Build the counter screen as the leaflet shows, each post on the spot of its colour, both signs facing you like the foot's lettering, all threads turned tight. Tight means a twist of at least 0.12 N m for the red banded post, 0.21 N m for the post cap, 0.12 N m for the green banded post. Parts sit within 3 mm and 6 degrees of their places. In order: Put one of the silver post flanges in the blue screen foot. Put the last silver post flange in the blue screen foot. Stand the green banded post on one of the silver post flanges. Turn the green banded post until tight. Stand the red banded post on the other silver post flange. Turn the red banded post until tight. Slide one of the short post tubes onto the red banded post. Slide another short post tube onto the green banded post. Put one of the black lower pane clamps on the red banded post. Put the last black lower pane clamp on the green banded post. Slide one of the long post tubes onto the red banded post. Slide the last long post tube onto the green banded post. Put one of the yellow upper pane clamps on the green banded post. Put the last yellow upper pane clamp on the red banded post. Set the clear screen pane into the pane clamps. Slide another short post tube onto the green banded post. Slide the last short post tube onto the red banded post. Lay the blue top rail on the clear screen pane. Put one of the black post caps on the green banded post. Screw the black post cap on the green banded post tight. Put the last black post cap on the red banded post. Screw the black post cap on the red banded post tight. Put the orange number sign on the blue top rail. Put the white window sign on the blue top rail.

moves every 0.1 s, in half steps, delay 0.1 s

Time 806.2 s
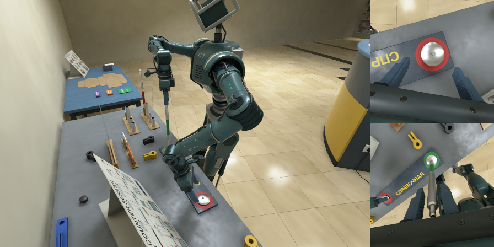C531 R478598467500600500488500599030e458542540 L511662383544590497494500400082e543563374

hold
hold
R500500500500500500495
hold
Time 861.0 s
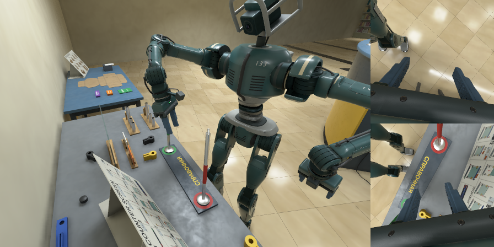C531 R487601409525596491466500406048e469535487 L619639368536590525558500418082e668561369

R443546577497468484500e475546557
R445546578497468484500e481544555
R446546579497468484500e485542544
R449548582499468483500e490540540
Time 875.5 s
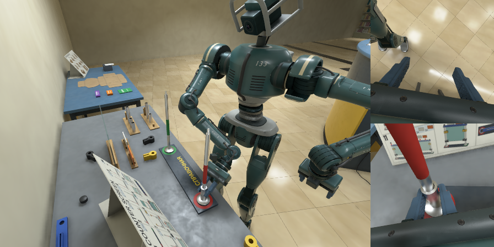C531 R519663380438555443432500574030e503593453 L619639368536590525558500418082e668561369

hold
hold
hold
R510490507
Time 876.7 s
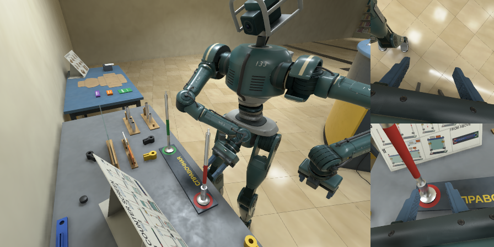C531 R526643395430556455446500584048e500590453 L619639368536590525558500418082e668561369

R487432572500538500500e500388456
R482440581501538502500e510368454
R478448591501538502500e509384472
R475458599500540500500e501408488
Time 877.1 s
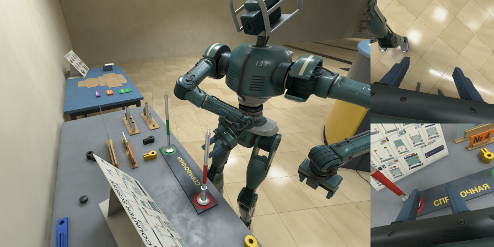C531 R522630412421556475470500595048e499571446 L619639368536590525558500418082e668561369

R472468603500540500500e494430501 Le499502498
R469478606500540500500e486446508
R468486609500538500500e485446511
R466494610502538499500e490442511
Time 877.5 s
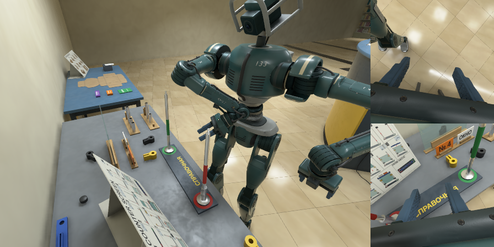C531 R516624434417556497497501600048e498555446 L619639368536590525558500418082e667561369

R465500611502536499500e494440511
R461504608500536500500e490454516
R458510607500536500500e472482526
R457514608500536500500
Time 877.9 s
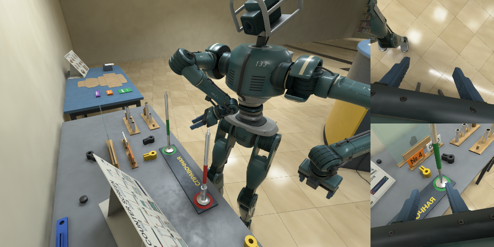C531 R508624457419556518522500598048e496544448 L619639368536590525558500418082e668561369

R454518607502534499500
R452522603502534499500
R452524598500532500500
R451526595500532500500e433518574
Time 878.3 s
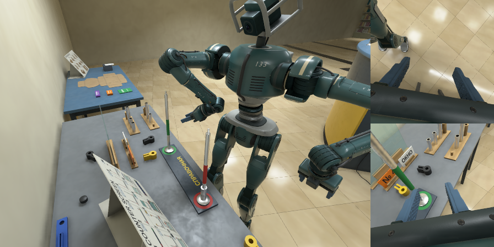C531 R497628479426556537545500589048e485545458 L619639368536590525558500418082e668561369

R448526589500530500500e411544619
R446528588500530500500e407564663
R442532590502530499500e427560683
R439532587502530499500e455540681
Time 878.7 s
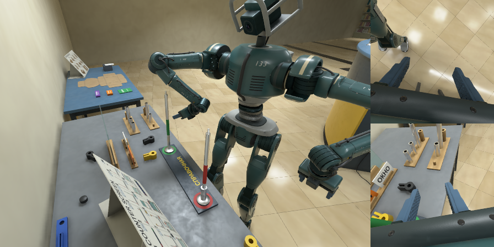C531 R486634498437557553564500577048e467553482 L619639368536590525558500418082e668561369

R437532584501530502500e480528669 Le503504501
R435534580501530502500e500522656
R433536574500530500500e515520640
R428536570500530500500e525520623
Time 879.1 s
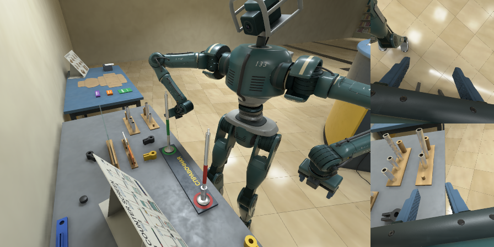C531 R472641515451557566580499560048e462560519 L619639368536590525558500418082e668561369

R424536565500530500500e529522597
R422536560498530501500e526518572
R418536552498530501500e518520540
R414536543498530501500e508520512
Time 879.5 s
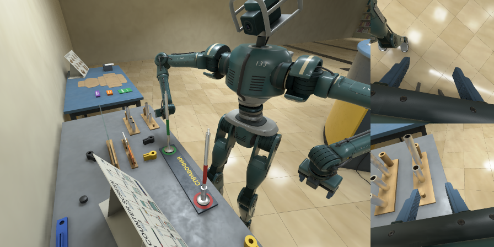C531 R456649529467557575591500541048e468565540 L619639368536590525558500418082e668561369

R411536536498532501500e499520494
R424530526498526501500
R457516511498514501500
hold
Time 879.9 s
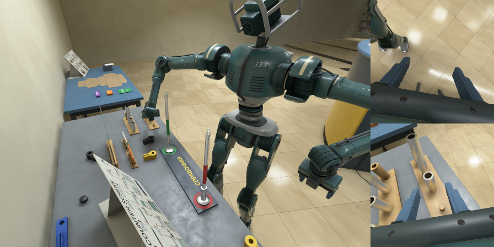C531 R439656536483557580598500521048e468569540 L619639368536590525558500418082e668562369

hold
hold
hold
R495520522500498500500
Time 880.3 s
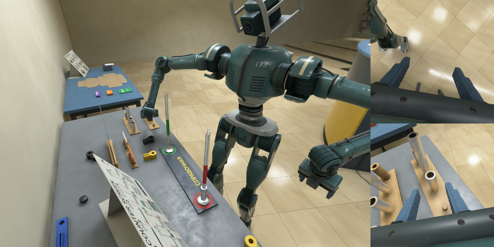C531 R439656536483558580598500521048e468569540 L619639368536590525558500418082e668561369

R488538545
R486544557
R487538550e509520511
R491528539
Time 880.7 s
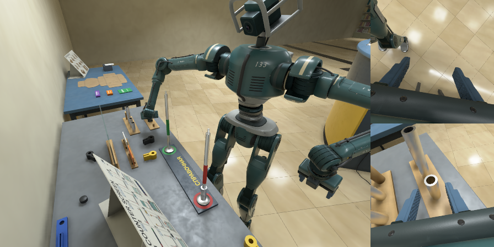C531 R436664545483557580598500521048e469571540 L619639368536590525558500418082e668562369

R495518528501500502500
R498510514
hold
hold
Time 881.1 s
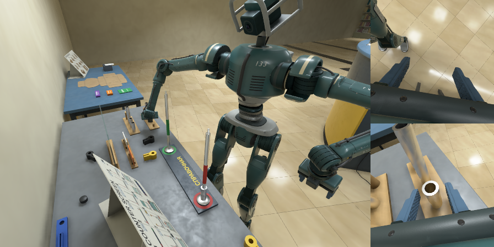C531 R435668550483557580598500521048e470574542 L619639368536590525558500418082e668561369

R500500500500500500460
R500500500500500500460
R500500500500500500460
R499500498500500500466
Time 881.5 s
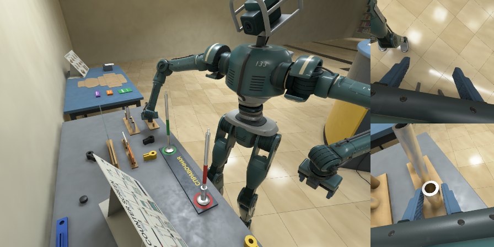C531 R435668550483557580598500521030e470574542 L619639368536590525558500418082e668561369

hold
hold
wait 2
R500478500
R500456500
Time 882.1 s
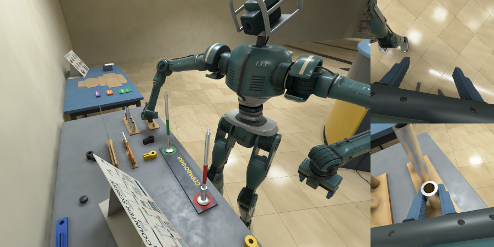C531 R435668550483557580598500521023e470574541 L619639368536590525558500418082e668561369

R500446500
R503448497500502500500
R515450484500516500500
R527452472500530500500
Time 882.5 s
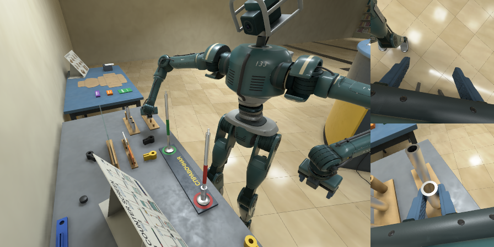C531 R435657549483557580598500521023e472569548 L619639368536590525558500418082e668561369

R533454465502536499500
R532454464502538499500
R531454462500538500500
R531454462500538500500
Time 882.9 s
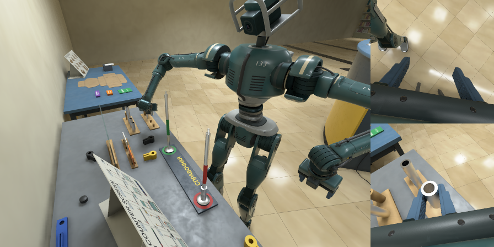C531 R441647543502557582600500497023e471567547 L619639368536590525558500418082e668561369

R534454463500536500500
R534454463500536500500
R531452462500538500500e494486492
R530454460502538499500e492478486
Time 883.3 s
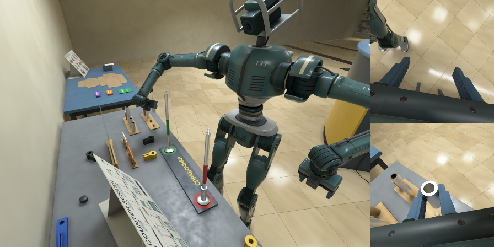C531 R448637535524558578595501470023e471565547 L619639368536590525558500418082e668561369

R530454460502538499500e488466483
R532456459499538498500e490458483 Le500504500
R531454457499538498500e494458487 Le500504500
R529454458500536500500e497460488
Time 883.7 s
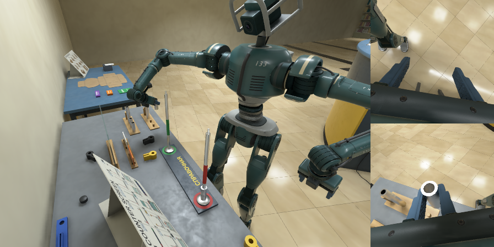C531 R455627527545557568583500445023e469559544 L619639368536590525558500418082e667561369

R529454458500536500500e500464496
R529454458500538500500e503470501
R529454458500538500500e504474505
R528452456500536500500e506478508
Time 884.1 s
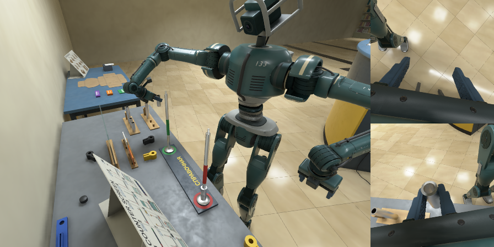C531 R462617518562558553565500424023e469551543 L619639368536590525558500418082e668561369

R527452457501536497500e508486514
R527454457501538497500e510490517
R527454457500538500500
R527454457500536500500
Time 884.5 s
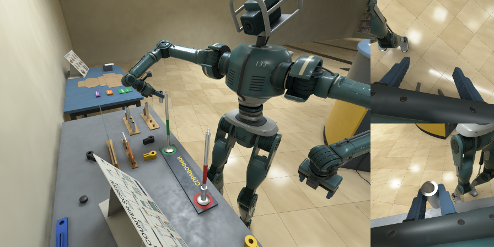C531 R468607509575557534541500409023e470547545 L619639368536590525558500418082e668561369

R527454457500536500500e515520533
R525452458500536500500e515528533
R523452459502538499500e518526534
R524452456500538500500e519520531
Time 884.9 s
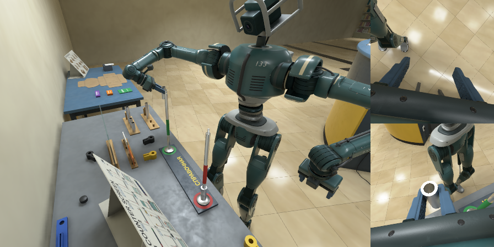C531 R474596500581558513516500401023e474550552 L619639368536590525558500418082e668561369

R524454456500538500500
R522454457500538500500
R522454457499538498500
R522452457499538498500
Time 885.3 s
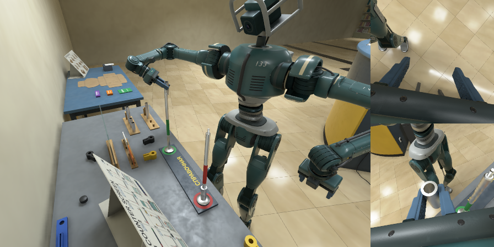C531 R479586491581558490488500401023e478554558 L619639368536590525558500418082e668561369

R520452458502536499500
R520454458502536499500
R520454456500538500500
R519456460500536500500
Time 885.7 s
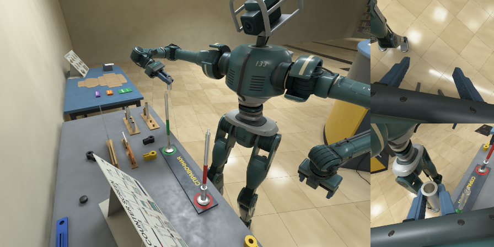C531 R483576482576558469461501408023e481557563 L619639368536590525558500418082e668561369

R511472475500522500500
R503490492
hold
hold
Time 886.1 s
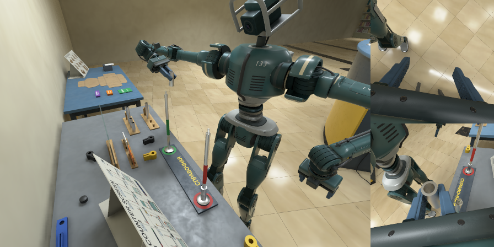C531 R486570476569558456446500416023e483559565 L619639368536590525558500418082e668561369

hold
hold
R484502474499500498500
R469502450497500497500
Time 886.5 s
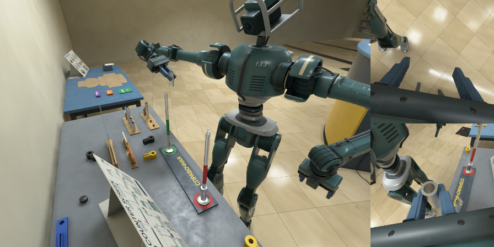C531 R486570476569557456446500416023e483559565 L619639368536590525558500418082e668561369

R466506445
R473508455497502499500
R484510474
R494516492
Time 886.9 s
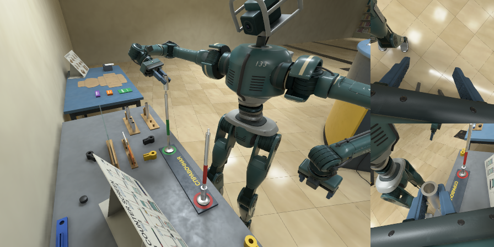C531 R480571465570555455446500416023e477552557 L619639368536590525558500418082e668561369

R500522500500500500500
R501526502
R500526500
R500524500
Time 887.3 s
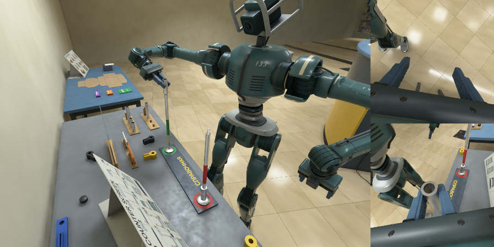C531 R479576465570555455446500416023e476552556 L619639368536590525558500418082e668561369

R501514502
hold
R500500500
hold
R500506500
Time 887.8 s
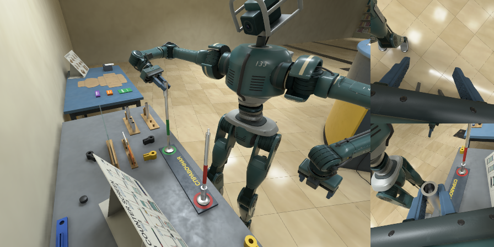C531 R479579465570555455446500416023e477553557 L619639368536590525558500418082e668561369

R500536500
R500570500
R500586500
R500588500
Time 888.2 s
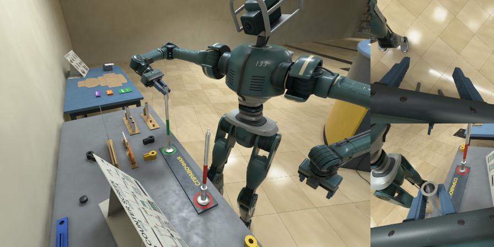C531 R479586465570555455446500416023e476554557 L619639368536590525558500418082e668561369

R501588502
R499588503
R501586502
R499588503e487520482 Le500498500
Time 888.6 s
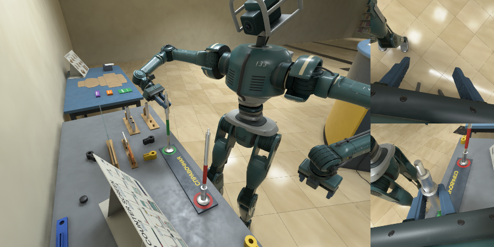C531 R479605465571555455446499416023e475556555 L619639368536590525558500418082e668561369

R499588503
R499588503
R499586503503500501500
R499588503
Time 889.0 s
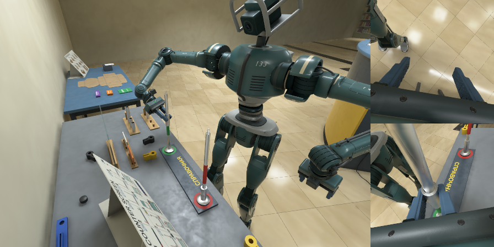C531 R479624465571555455447499415023e472560550 L619639368536590525558500418082e668561369

R500588504e490538474
R500588504
R498588505
R498586505e499554474
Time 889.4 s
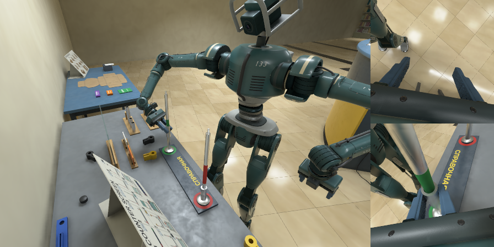C531 R479643465570555455446499416023e469567543 L619639368536590525558500418082e668561369

R498580505e504558480
R499570507e505550482
R499550507e505536487
R499530507e507524497
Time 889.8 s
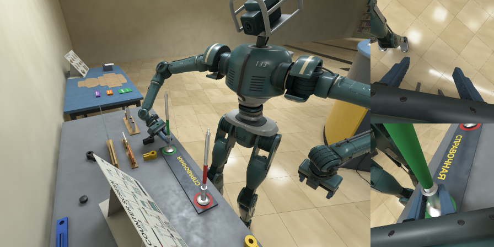C531 R479659464570555455446499416023e469578538 L619639368536590525558500418082e668561369

R499514507
hold
hold
hold
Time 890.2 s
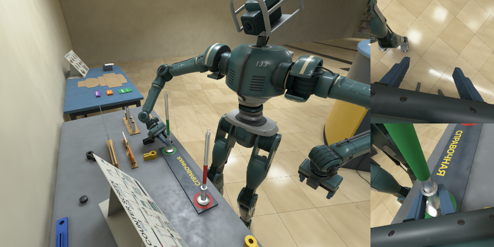C531 R479662464571555455446499416023e470581537 L619639368536590525558500418082e668561369

R499506507503500501525
hold
R499502503
hold
